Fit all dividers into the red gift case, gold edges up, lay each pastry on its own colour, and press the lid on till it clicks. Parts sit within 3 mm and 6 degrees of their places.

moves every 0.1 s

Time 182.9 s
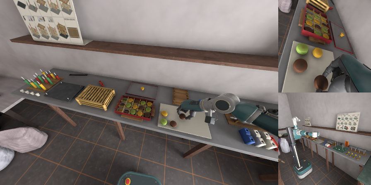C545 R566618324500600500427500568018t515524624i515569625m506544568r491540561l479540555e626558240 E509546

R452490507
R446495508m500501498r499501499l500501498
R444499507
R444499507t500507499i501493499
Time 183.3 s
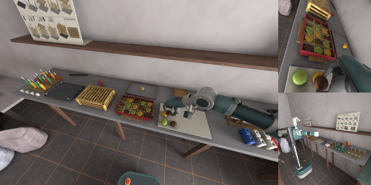C546 R545615328500600500427500568018t515524624i515569625m506545566r490541559l478541553e622559257 E509546

R443499507r500501499e478503546
R443499508
R444499508t500505499i501494499
R444499507t500504499i501496499m500499501r500500501l501499501
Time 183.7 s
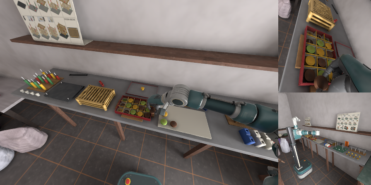C546 R520615332500600500427501568017t515525625i515569625m506545565r490542558l478541552e610561277 E509546

R444498507t500503499i500497499m500499502l501499502
R444498508t500502499i500498499m500499503r500500503e461504538
R444499508t500503499i500497499m500500503l500499502e456503536
R446501507t500506499i501494499m500500501r500500501l500500501e456504531
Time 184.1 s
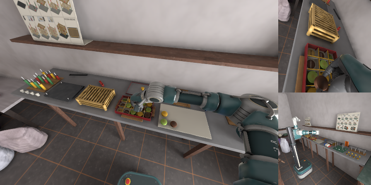C546 R496615336500600499427501568017t515524624i515569625m506544568r490541561l479540555e593563295 E509546

R455505505m500500499r500500499e464508522
R468509503t500507499l500501499e473508514
R483507501m500501498r500501498l500501498
Ri500494499
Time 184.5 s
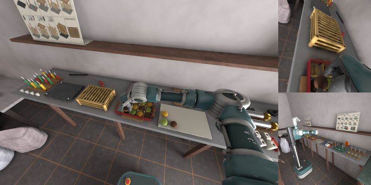C546 R482618337501600499427501568016t515525624i516569625m506544567r490541560l478541554e581566302 E509546

hold
hold
R499503501
R499506501t501505499
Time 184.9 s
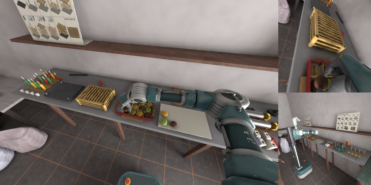C546 R482618338500600500427500568016t515526624i515569625m506545566r490542559l478541553e580566302 E509546

R499507500500499500500t501504499i501495499
R499506499
R500504499t500504499l501499501
Rt500505499m500499501
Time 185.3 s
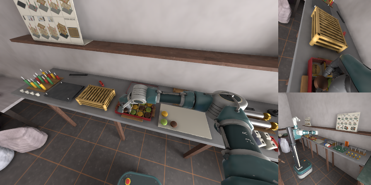C546 R482621338500600500426500567017t515525624i515569625m506545566r490542559l478541553e580568301 E509546

Rt500506499i501494499
Rm500500499l500501500
Rt500504499i500495499m500500499
Rt500501500i500498500l500500499
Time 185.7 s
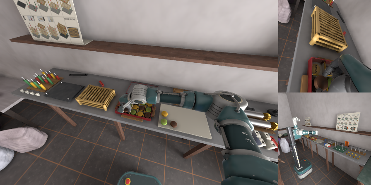C546 R482621338500600500426500567016t515525624i516568625m506544566r490542559l479541554e580568301 E509546

Rt500499500i500501500m500500501l500499500
Rt500499500i500502500
Rt500498500i500502500
Rt500497500i500503500
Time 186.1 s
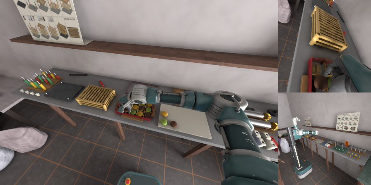C546 R482621338500600500426500567019t515523624i515571625m506544567r490542559l478540554e580568301 E509546

Rt500495500i500505500m500500501r500500501l501500501
Rt500495500m500499504r500498503l501499502
Rm500499505r500498504l501498503
Rm500500505
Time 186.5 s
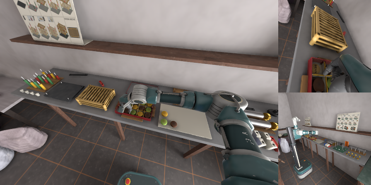C546 R482621338500600500426500567026t515518624i515575626m506543570r490541561l479539555e580568301 E509546

R499498499i500501500m500500504r500499503l500500502
R503491498r500500502l500500502
R510485496r500500502
R524488491r500500502
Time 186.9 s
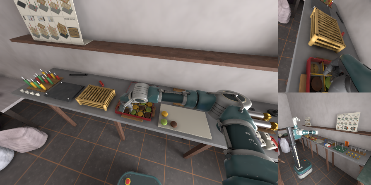C546 R485617337500600500426500567027t515518624i515576625m506543574r490540564l479538558e583566301 E509546

R538494486l500501501
R545498483e542494472
R546499483l500501501e540493469
R545498484e540494465
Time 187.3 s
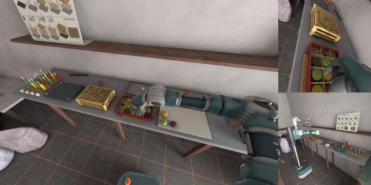C546 R503616331500600500426500567027t515518624i515576626m506543574r490540566l479539559e599563289 E509546

R545499483e537494462
R545499483
R545499483499501500500
R545499484
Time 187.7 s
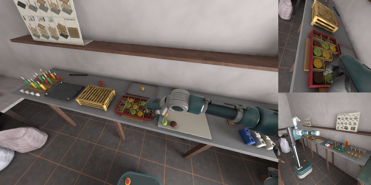C546 R523615324500600500427500568027t515518624i515576625m506543574r490540566l479539559e614561271 E509546

R544501485
R535505487
R523508490
R511506495
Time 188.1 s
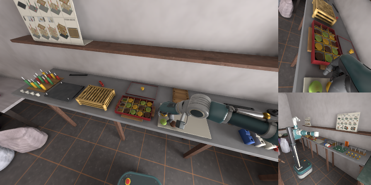C545 R538617319499600500427500568027t515518624i515576625m506543574r490540566l479539559e622560255 E509546

R502503498500500499500
hold
hold
R499506500
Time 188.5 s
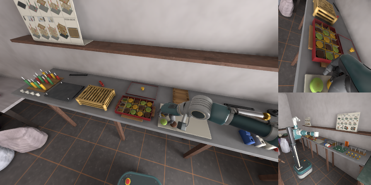C546 R539618318500600500427500568027t515518624i515576625m506543574r490540566l479539559e623560254 E509546

R499512500
R499514499
R499513499
R499508499
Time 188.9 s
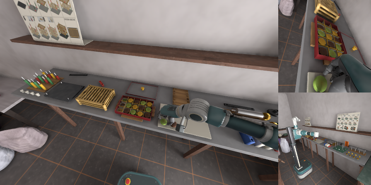C546 R539624318500600500427500568027t515518624i515576626m506543574r490540566l479539559e622562254 E509546

hold
hold
hold
Rt501505500i500495500
hold
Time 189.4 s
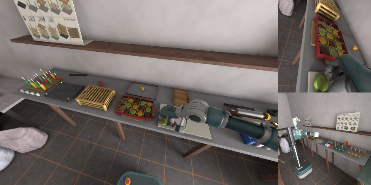C546 R539624318500600500427500568026t515518624i515575626m506543574r490540566l479539559e622562254 E509546

Rt500505500i499495500
Rt500504500i500495500
Rt499500500i500498500
Rt500504499i501494499m500500499r500501499l500500499
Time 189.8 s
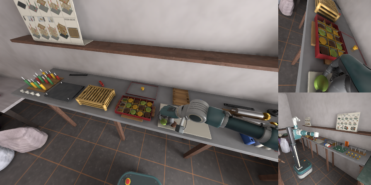C546 R539624318500600500427500568020t515522624i515571626m506543574r490540566l479539559e622562254 E509546

Rt501505499i501494499m500500497r500500497l501500497
Rt501507499i501493499
R499498499m500500497r500500497
R499496500t500507499m500500497r500500497l500500498
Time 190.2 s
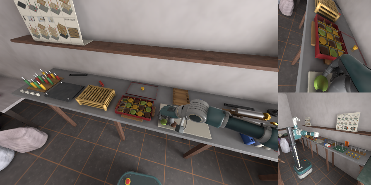C546 R539624318500600500427500568018t515523624i516569626m506543571r490540563l479539557e622562254 E509546

R499492500m500500497l500500498e501492500
R498486500m500500497r500500497l500500498e501491500
R490482505
R477483514500500501500t501506499m500501498r499501498l500501498
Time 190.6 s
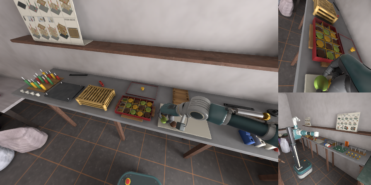C545 R538619319500600500427500568017t515524624i516569626m506543567r491540560l479539554e622560256 E509546

R465487524501499501500
R457493529t501506499i500493498m500501498
R454497531501500501500r500502499
R453498531e466504546
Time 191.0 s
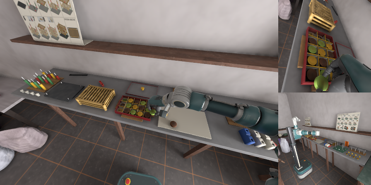C546 R521615331499600500426499568017t515524624i515568625m506544565r490541559l478540553e612562275 E509546

R453498530502500501500e466502541
R453498530502500501500e464504537
R453499531502500502500e461505534
R453499531502500502500e459504531
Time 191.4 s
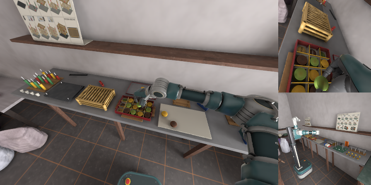C546 R501614345497600502426496567017t516524624i515568625m506544565r490542558l479540553e595563293 E509546

R453498531e457504528
R453498531502500501500e455504525
R459503527502500501500e458505520
R468508521502500501500e467507513
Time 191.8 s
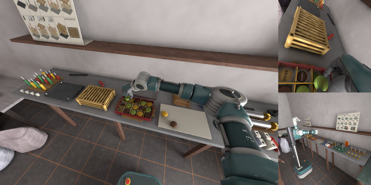C546 R482614359495600503426494567017t516524624i515568625m506544565r490542558l479540553e576564304 E509546

R480509513e479506507
R492504505
hold
hold
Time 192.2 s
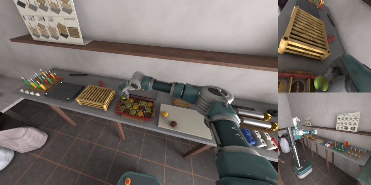C546 R477617363495600504426493567017t516524624i515568625m506544565r490542558l479540553e571565306 E509546

hold
R499504500
R499507500
R500508500
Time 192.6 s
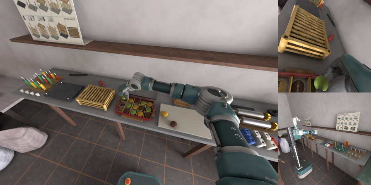C546 R477618363495600505426493567017t516525624i515568625m506544565r490542558l479540553e570566306 E509546

R500507500
hold
R499501499
R499500499
hold
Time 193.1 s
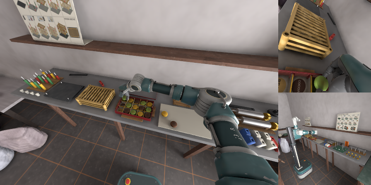C546 R477620363495600505426493567017t516525624i515568625m506544565r490542558l479540553e570567306 E509546

Rt500505499i500496500
Rt500502500i500499500
Rt500499500i500501500
Rt500498500
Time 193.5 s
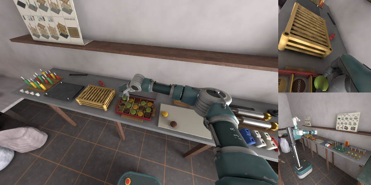C546 R477620363495600505426493567018t515524624i515569625m506544565r490542558l479540553e570567306 E509546

Rt500498500i500502500
Rt500497500i500502500
Rt500495500i500505500m500500501r500500501l500500501
Ri500505500m500499505r500500502l500500503
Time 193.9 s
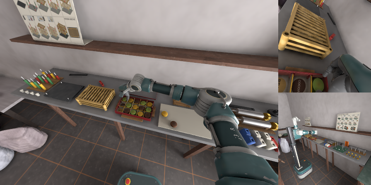C546 R477620363495600505426493567022t515521624i515571625m506544565r490542558l478540553e570567306 E509546

Ri500504500m500500506
Ri500503500m500500506r500497504l500500503
R500498499m500500505r500498504l500500503
R504491496r500499504l500500502
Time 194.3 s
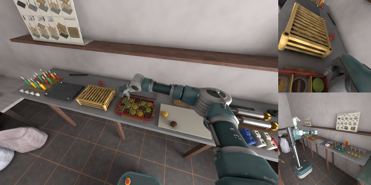C546 R478620363495600505426493567027t515518624i515576625m506544572r490540562l478540557e571567306 E509546

R511484492r500501503l500500502
R525488483r500500502
R538495475499500499500r500500502
R544499471l501499501e543495478
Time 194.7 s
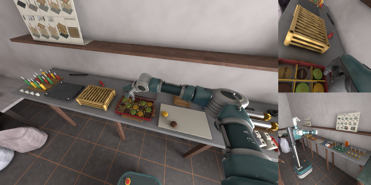C546 R488616356495600505426493567028t515518624i515576625m506544574r490540565l478540559e582565301 E509546

R545499470499500499500
R544500470
R544500471498500499500
R544500471498500498500
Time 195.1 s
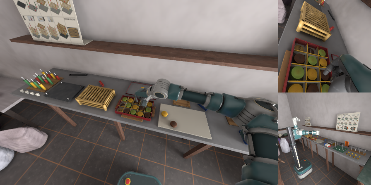C546 R508615344496600504426495568028t515518624i515576625m506544574r490540566l479539559e600564288 E509546

R544499471e535492463
R544499470498500499500e534491459
R544499471e531491456
R544500471499500499500e528492453
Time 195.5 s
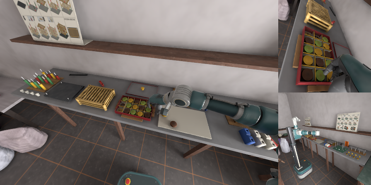C546 R527615331497600502427497568028t515518624i515576625m506544574r490540566l479539559e615560270 E509546

R543500471499500498500e526493450
R543500471
R542501472498500499500
R534505477
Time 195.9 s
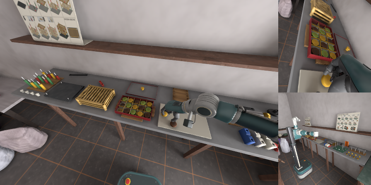C546 R546615319499600501427498568028t515518624i515576625m506544574r490540566l479539559e625557248 E509546

R524509484499500499500
R512507492
hold
hold
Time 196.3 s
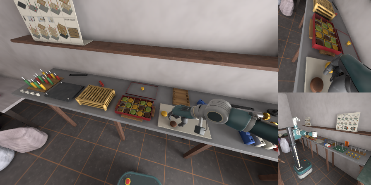C545 R553618315499600500427499568028t515518624i515576625m506544574r490540566l479539559e626557240 E509546

hold
R499506499
R499512499500500499500
R498514500
